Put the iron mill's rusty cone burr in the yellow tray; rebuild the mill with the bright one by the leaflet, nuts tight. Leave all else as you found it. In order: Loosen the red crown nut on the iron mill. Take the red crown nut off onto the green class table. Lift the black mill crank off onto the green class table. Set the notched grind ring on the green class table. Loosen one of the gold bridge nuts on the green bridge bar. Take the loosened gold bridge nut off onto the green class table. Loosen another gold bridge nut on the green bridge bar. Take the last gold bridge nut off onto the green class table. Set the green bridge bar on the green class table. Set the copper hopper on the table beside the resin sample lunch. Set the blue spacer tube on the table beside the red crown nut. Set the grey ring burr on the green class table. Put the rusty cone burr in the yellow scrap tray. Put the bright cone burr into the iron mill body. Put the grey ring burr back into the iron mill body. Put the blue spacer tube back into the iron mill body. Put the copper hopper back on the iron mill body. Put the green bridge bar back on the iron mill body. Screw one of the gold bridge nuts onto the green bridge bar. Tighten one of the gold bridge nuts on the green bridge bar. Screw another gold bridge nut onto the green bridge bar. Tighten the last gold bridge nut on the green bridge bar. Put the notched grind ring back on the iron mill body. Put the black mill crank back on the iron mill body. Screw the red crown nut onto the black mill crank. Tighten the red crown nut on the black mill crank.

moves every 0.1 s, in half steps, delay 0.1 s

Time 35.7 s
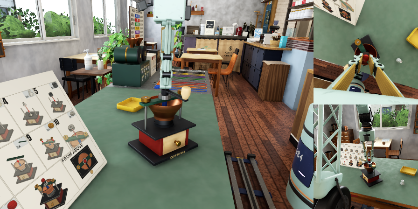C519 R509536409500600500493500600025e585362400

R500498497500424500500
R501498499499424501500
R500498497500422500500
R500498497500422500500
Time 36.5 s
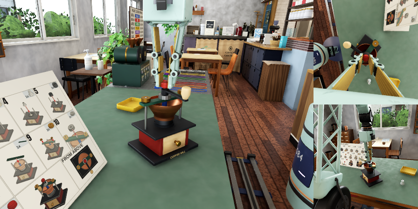C519 R509536409500600500406500534025e585362400

R500498497500422500500
R500498497500424500500
R500498497500424500500
R500498497500422500500
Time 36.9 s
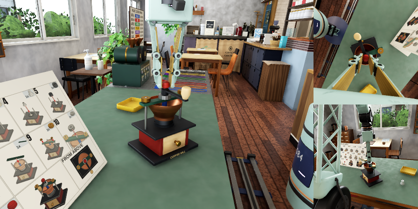C519 R509536409500600500403500478025e585362399

R501498499500422500500
R501496499499446499500
R501492499499478499500
R501492499
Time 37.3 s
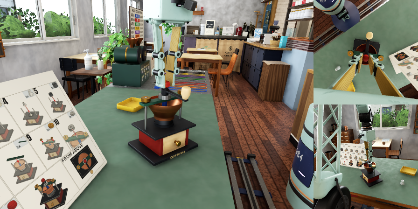C519 R509536409500600500423500437025e586362399

hold
hold
R501488499
R500474500500502500500
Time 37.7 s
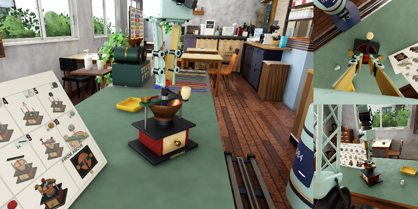C519 R509535409500600500423500436025e586361399

R496462502500514500500
R486464506500528500500
R472486515499536499500
R457512522499540499500
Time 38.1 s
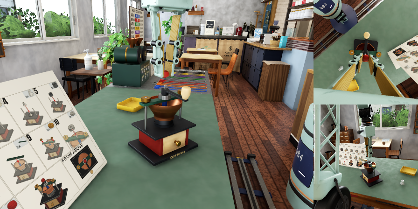C519 R507527410500600500415500448025e591360399

R440538531500544500500
R430550536501548501500
R426558540503550503500
R426560540503550503500
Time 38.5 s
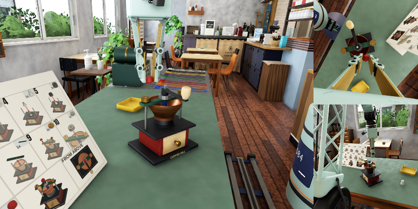C519 R494536417502600499402502480025e577366403

R429564537503552506500
R434570534503552506500
R441576530503554506500
R448584528503556506500
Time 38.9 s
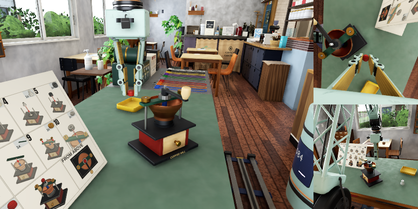C519 R480550424502600499402502519025e559377409

R457590522503556506500
R468594516502556504500
R478596512502554504500
R486594506502550504500
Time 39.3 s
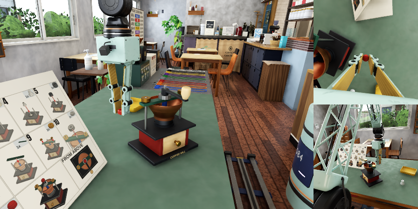C519 R471569429502600499418502558025e543390414

R494580503502540504500
R499562501503528503500
R500542500503516503500
R501528499
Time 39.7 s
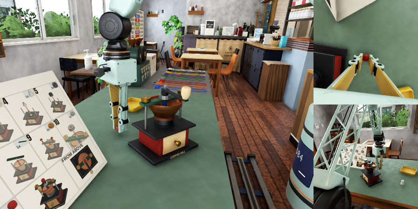C519 R470585430501600500437501577025e532401417

R501512499
hold
hold
R500500500500500500520
hold
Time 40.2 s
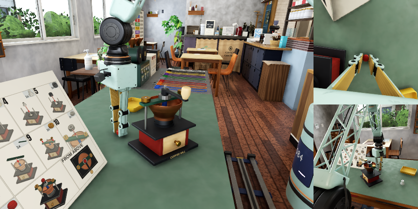C519 R470588429500600500438500578025e530403416

hold
hold
R500498500
R500486500
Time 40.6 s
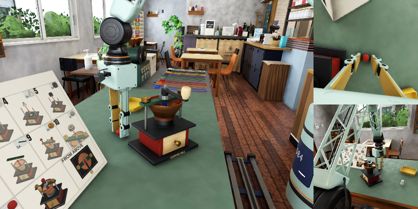C519 R470588429500600500438500578046e530403416

R500472500
R500458500500504500500
R501450499499514499500
R507434496499530499500
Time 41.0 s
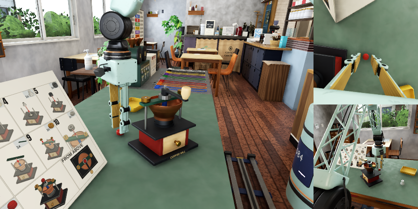C519 R470582429500600500439499579045e534399416

R514420494500542500500
R527410487500552500500
R539412479499556499500
R550416473500556497500
